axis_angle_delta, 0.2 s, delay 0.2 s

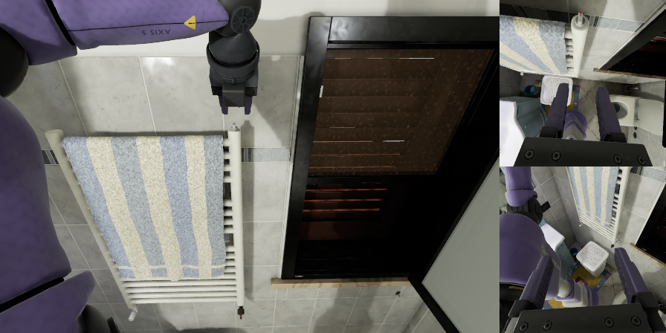R 236 -104 1786, -3 91 -42, 100 2 -3, 68. L 347 353 1719, 45 47 -76, 71 -71 -2, 30. Camera 81 63 1806, 64 61 -47, 69 -72 0

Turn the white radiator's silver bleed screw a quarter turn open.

right position: 0.0 0.1 0.0; rotation: 0.18 -0.29 0.94 0.1
left position: 5.7 4.4 -2.5; rotation: 0.19 -0.12 0.97 26.5
